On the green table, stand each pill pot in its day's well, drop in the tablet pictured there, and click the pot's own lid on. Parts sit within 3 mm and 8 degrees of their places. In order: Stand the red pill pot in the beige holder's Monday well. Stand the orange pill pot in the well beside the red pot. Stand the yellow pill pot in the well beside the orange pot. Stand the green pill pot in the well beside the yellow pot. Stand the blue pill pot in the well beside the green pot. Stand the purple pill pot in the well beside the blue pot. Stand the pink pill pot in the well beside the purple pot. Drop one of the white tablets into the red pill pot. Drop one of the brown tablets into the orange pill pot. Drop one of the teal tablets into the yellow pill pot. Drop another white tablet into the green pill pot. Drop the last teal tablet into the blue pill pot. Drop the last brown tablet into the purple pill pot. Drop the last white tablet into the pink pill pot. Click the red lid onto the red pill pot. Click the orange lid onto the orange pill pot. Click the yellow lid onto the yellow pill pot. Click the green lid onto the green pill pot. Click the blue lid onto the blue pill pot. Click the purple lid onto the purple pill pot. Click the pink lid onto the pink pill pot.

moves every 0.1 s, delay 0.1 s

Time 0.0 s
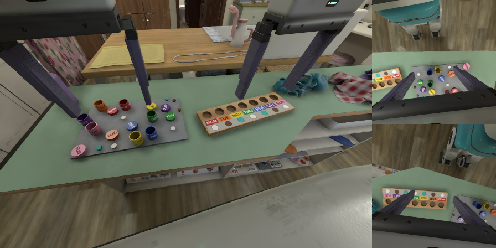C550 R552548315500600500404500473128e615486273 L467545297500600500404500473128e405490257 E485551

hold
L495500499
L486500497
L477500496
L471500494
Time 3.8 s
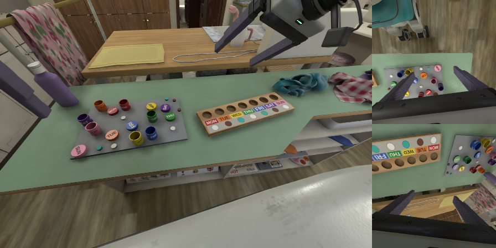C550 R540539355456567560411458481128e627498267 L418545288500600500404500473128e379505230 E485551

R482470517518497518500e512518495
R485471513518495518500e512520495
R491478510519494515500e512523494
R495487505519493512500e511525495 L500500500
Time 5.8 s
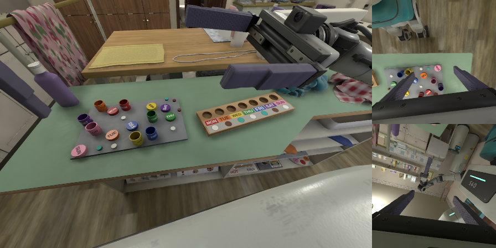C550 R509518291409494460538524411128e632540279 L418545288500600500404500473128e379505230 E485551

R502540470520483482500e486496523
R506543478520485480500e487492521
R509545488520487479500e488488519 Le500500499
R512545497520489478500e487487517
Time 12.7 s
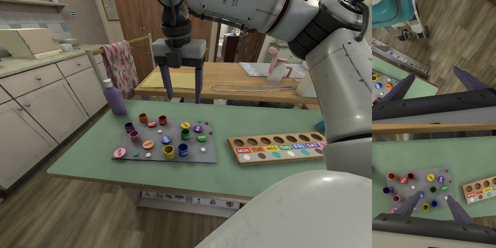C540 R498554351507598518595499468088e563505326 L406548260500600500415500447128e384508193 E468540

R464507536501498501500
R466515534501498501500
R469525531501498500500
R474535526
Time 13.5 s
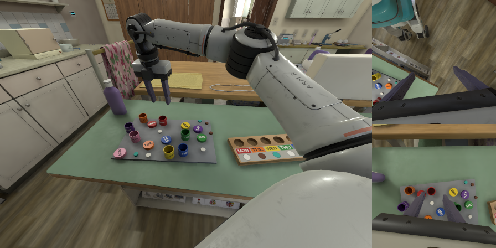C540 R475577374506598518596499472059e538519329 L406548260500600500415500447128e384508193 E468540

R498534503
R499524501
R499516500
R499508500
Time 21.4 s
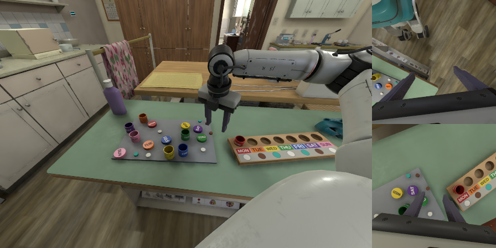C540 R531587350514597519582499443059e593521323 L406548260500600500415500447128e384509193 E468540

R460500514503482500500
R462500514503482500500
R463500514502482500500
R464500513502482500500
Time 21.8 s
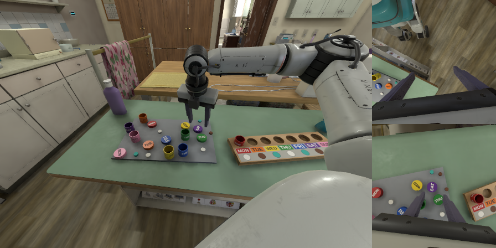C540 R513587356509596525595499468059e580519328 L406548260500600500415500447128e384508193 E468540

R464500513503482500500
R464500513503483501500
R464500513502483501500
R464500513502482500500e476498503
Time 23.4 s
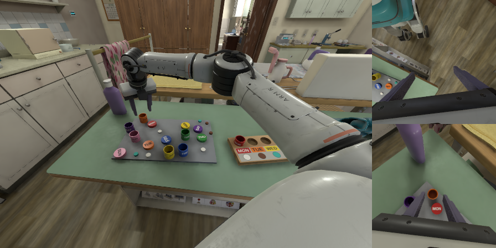C540 R448590380480593530584500555059e529527328 L406548260500600500415500447128e384508193 E468540

hold
hold
hold
R500509500
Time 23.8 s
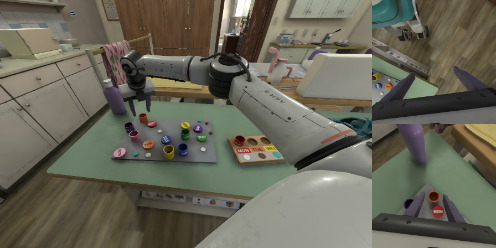C540 R447591380480593531584500555059e529528328 L406548260500600500415500447128e384508193 E468540

R500519500
R500520501
R500514501
R500508500
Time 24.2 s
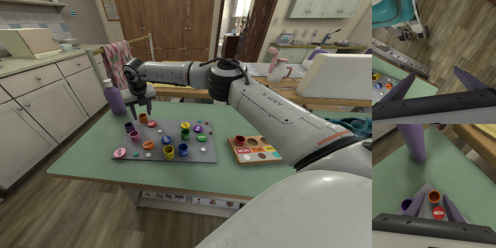C540 R447597380480593531584500555059e529531328 L406548260500600500415500447128e384508193 E468540

hold
hold
R500500500500500500477
hold
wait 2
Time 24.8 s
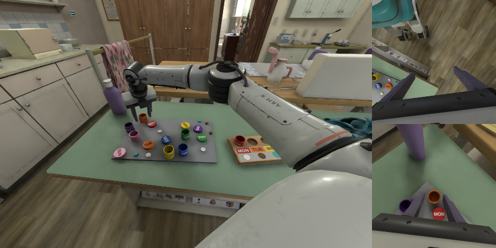C540 R447599380480593531584500555055e529531328 L406548260500600500415500447128e384508193 E468540

hold
hold
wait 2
R504487499
R510474497500501500500
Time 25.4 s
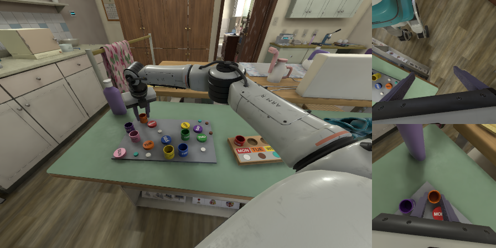C540 R447598380480593531584500555039e530530328 L406548260500600500415500447128e384508193 E468540

R524470493500504500500
R538474488500507500500
R548482486500511500500
R552490484499514500500e547485504
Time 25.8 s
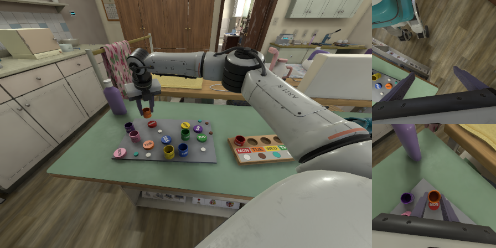C540 R460586376482593533588500548039e546522331 L406548260500600500415500447128e384508193 E468540

R553496484499516499500e543488501
R553499484499518499500e541490498
R551501484499518499500
R549501485499519499500
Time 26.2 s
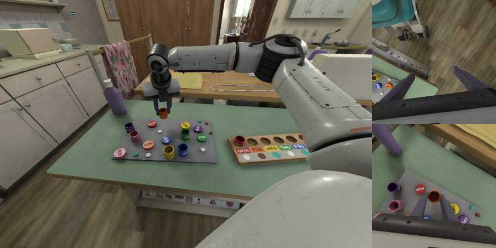C540 R482584370490593536597501525039e565518331 L406548260500600500415500447128e384509193 E468540

R546501486499519499500
R545501487499519499500
R544501487500519499500
R543501487500518499500
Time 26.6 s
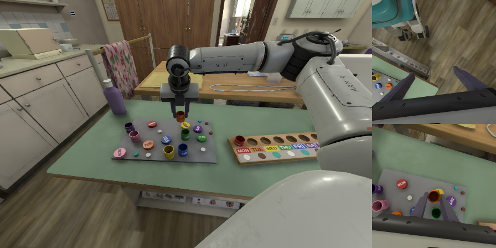C540 R502584363500593537600501497039e578518329 L406548260500600500415500447128e384509193 E468540

R543501487499518499500
R542500487499519500500
R543501487499519500500
R544501487499518499500e526503488
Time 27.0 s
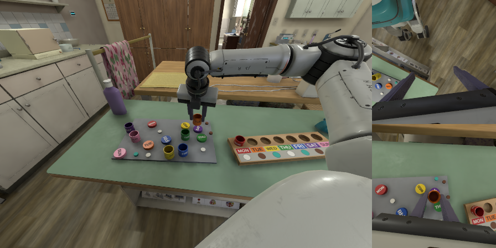C540 R521585358510593535595501470039e590520325 L406548260500600500415500447128e384509193 E468540

R544500486500518499500
R545500486500518499500
R548500485499518499500
R551500485499518499500
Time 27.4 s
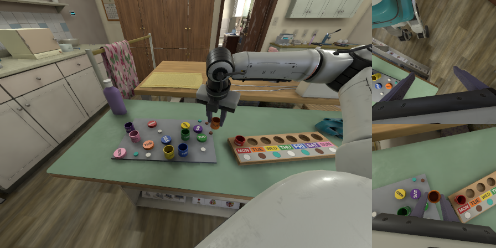C540 R541585352520593531584501445039e604524318 L406548260500600500415500447128e384508193 E468540

R553500484500517499500
R553500484500516500500
R550501485500513500500
R544504486499510499500
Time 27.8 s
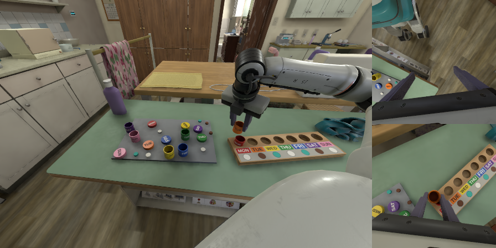C540 R564585345526593525567501426039e619535305 L406548260500600500415500447128e384508193 E468540

R531511491499506499500
R517518495500503499500
R507519498
R502515500
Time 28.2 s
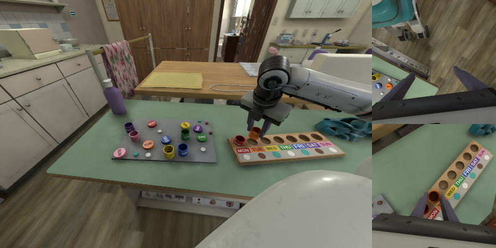C540 R575590341528593523561501421039e624541297 L406548260500600500415500447128e384508193 E468540

R500508500
hold
hold
hold
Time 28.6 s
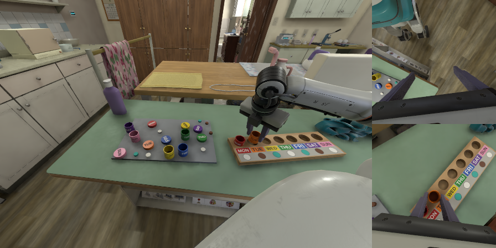C540 R576593341529593523561500421039e624542297 L406548260500600500415500447128e384508193 E468540

R500500500
R500502500
R500504500
R500505500
R500505500
R500506500
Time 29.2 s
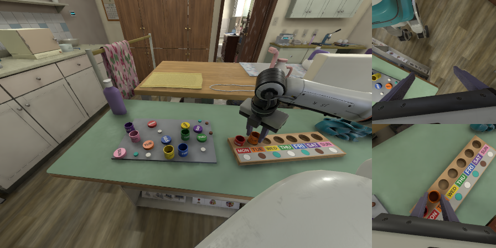C540 R576595341529593523561500421039e625542296 L406548260500600500415500447128e384508193 E468540

R500506500
R500506500
R500505500
R500505500500500500513
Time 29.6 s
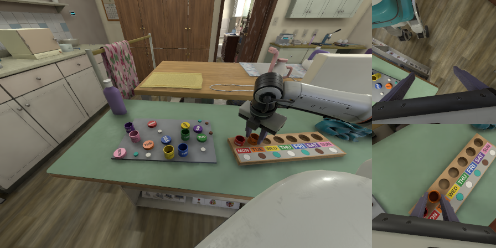C540 R576597341529593523561500421039e625542296 L406548260500600500415500447128e384508193 E468540

hold
hold
hold
hold
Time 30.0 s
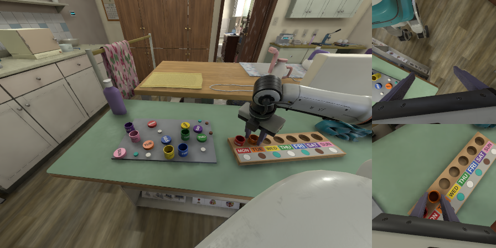C540 R576599341529593523561500421052e625542296 L406548260500600500415500447128e384508193 E468540

hold
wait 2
R498487500
R494475499
R481473497499499500500
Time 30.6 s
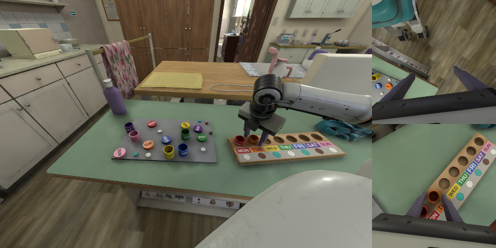C540 R575595341529593523561500421052e624541298 L406548260500600500415500447128e384508193 E468540

R467478494499497501507
R456487493499496501500e474472531
R450496492498495502500e469469532
R448499491498494503500
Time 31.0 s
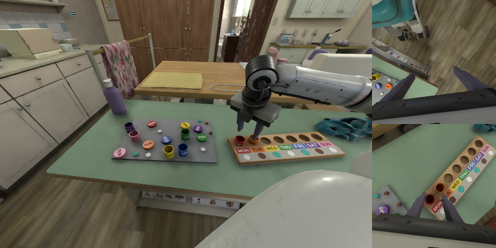C540 R559587338527594523565500424059e613530311 L406548260500600500415500447128e384508193 E468540

R447501490497493503500
R446501491497492503500
R446501491497492503500
R446500491497492504500e457482518
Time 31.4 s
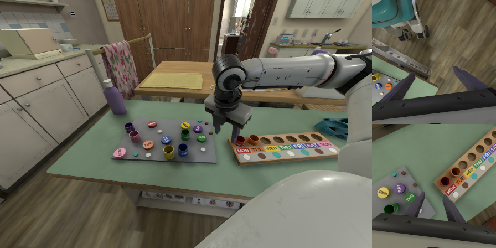C540 R536587334521595522573500431059e594520322 L406548260500600500415500447128e384509193 E468540

R446500491496492504500e457484515
R447500491497492503500e455488513
R447501491497493503500e454492511
R447502491497493503500e455495508
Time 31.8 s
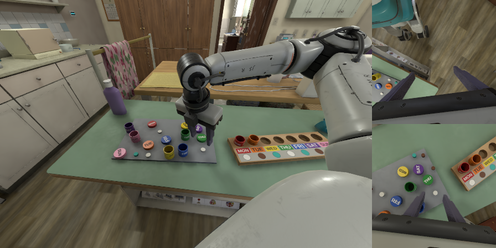C540 R513587330515597520580499440059e574514328 L406548260500600500415500447128e384508193 E468540

R449503491498494503500
R457504493499496502500
R465506495499497502500
R477508496
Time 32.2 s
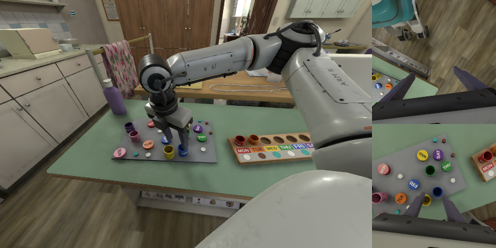C540 R492588326512598517584499446059e556514330 L406548260500600500415500447128e384508193 E468540

R487508498
R494505500
hold
hold
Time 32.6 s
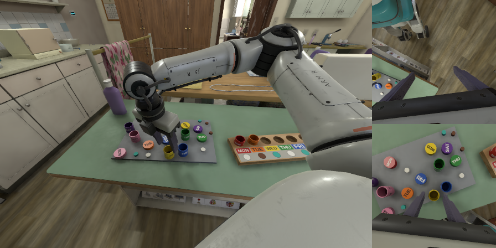C540 R487591326511598517585500447059e552515330 L406548260500600500415500447128e384508193 E468540

hold
hold
R500509500
R501518499
